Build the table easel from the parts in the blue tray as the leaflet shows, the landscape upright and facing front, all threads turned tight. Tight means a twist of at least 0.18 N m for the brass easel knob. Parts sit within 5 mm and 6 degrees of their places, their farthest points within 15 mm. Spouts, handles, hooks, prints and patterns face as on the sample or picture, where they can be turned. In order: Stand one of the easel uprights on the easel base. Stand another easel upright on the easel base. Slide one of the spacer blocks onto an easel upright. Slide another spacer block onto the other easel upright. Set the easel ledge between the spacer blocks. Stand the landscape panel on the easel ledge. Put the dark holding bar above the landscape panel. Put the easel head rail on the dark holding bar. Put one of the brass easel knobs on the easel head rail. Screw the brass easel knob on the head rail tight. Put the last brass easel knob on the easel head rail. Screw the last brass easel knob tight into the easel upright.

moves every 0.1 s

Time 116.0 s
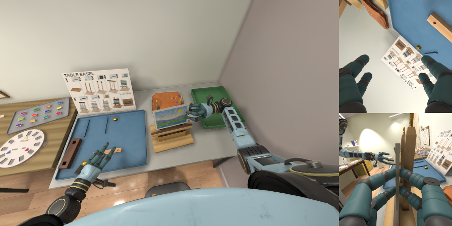C554 R523620338404499473474522594000t519496629i519511630m481511630r481496629e577608277 L422634294515526595427568493090t518553631i519446631m481447631r481553631e430591172

hold
hold
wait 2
R499500499
hold
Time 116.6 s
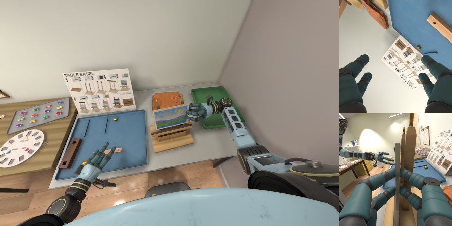C554 R523620338404499473474522594000t519496629i519511630m481511630r481496629e577608277 L422634294515526595427568493090t518553631i519446631m481447631r481553631e431591172

hold
hold
R500501499
R500503499
R500506500500501500500
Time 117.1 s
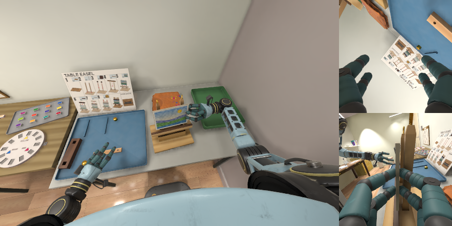C554 R523621338404499473474522594000t519496629i519511630m481511630r481496629e577608277 L422634294515526595427568493090t518553631i519446631m481447631r481553631e431591172

R500508501
R500510501501502499500
R500511500
R500511499
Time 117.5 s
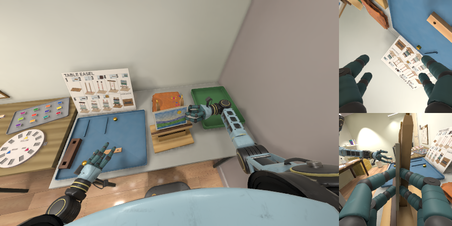C554 R523624338403500475476521595000t519496629i519511630m481511630r481496629e577608277 L422634294515526595427568493090t518553631i519446631m481447631r481553631e431591172

R500509498
R500507498
R500504499
Rt500522486m500460466
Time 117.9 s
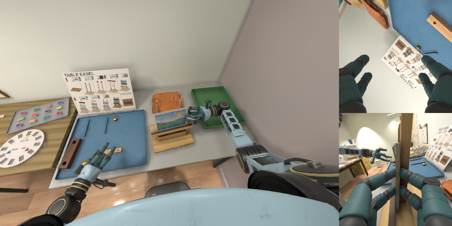C554 R523627338403500475476521595000t519496629i519511630m481511630r481496629e576608277 L422634294515526595427568493090t518553631i519446631m481447631r481553631e431591172

hold
hold
R500498499t500512494i500477488m500476487r500520488 L495503504500502502500t500487500i500512500m500513500r500487500
Rt500501500i500501500m500500501r500501500 L488507510499505505500
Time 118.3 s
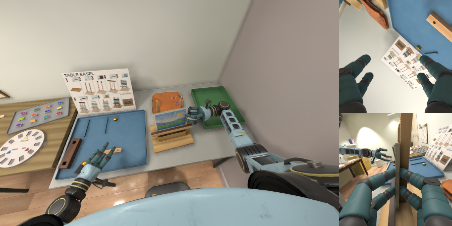C554 R523627338403500475476521595000t519495629i519511630m481511630r481495629e576608278 L422635295516526595426567494078t518546631i519452631m481452631r481547631e430591173

R500498499t500498500i500502500m500502500r500498500 L475514520497511510500t500487500i500512500m500512500r500488500
Rt500496500i500504500m500504500r500496500 L463518527494516515500t500495500i500511500m500505500r500495500
R502500500t500489500i500507500m500508499r500489500 L452519532489520519500t500495500i500505500m500505500r500495500
R505501501t500488501i500508501m500509500r500487501 L447517532484521522500i500505500m500505500r500495500e408478552
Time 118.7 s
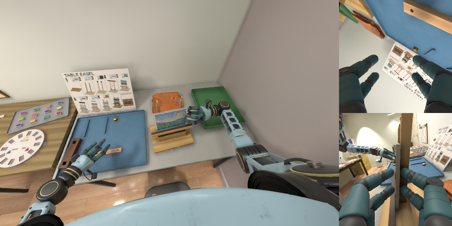C554 R524627338403500475476521595014t519487630i519518630m481518630r481488630e576608277 L410642304529538588415553505058t518537631i519462631m481461631r481538631e411594183

R511501501i500504500m500504500r500491501 L446513528480520522500t500492499i500510499m500512499r500488499e411462557
R517500500500502499500i500500501m500500501 L447509522477518521500t500499500i500502500m500503500r500498500e423451559
R521498494501507498500i500498500 L448506515473514518500e438447559
R523497486502512496500i500499500 L447505508471510517500
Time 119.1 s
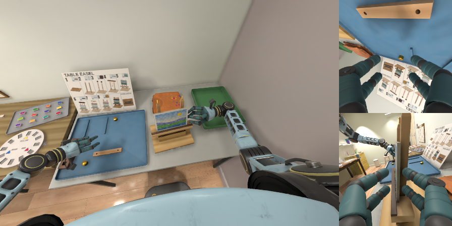C554 R529627338402502480481521596022t519481631i519519631m481520631r481482631e579608275 L392646311534567566407535512052t518534631i519466631m481466631r481534631e384580203

R523496471504519495500m500499500 L446505500469505517500
R521496458507524495500 L444506492469502517500m500499500
R518497447509528494500 L444506485469499516500
R513500442510529494500 L446508481469497516500
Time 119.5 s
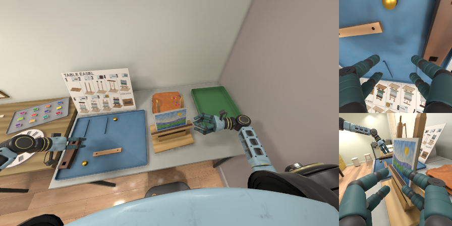C554 R535627324401510510511513598022t519481631i519519631m481519631r481482631e586612248 L371649308520591535402519505053t518535631i519465631m481465631r481535631e375569218

R508503442509530493500 L451510482470496515500
R503506445507530492500r500499500 L458511485472496514500
R498508452505529492500 L470510491478497512500
R494509458502527493500 L481507495484498509500
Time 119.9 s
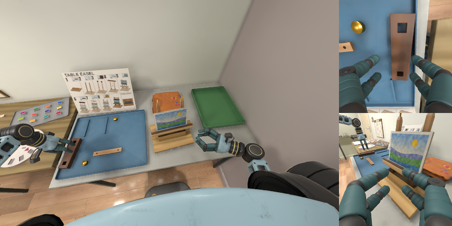C554 R536629307412517545546503589022t519481631i519519631m481519631r481481631e577606211 L356653303503600506400504496054t518535631i519465631m481465631r481535631e377576229

R494508469501521495500 L492504498491499505500
R495507479500515496500
R498504489
hold
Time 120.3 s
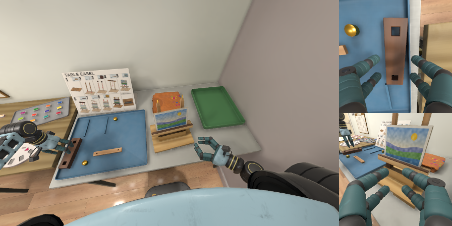C554 R535631301423521560561500579022t519481631i519519631m481519631r481481631e564597197 L355654303501600501400501495054t518535631i519465631m481465631r481535631e378578233

hold
hold
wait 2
R501500499
L501501500t500504500i500497500m500496500r500503500
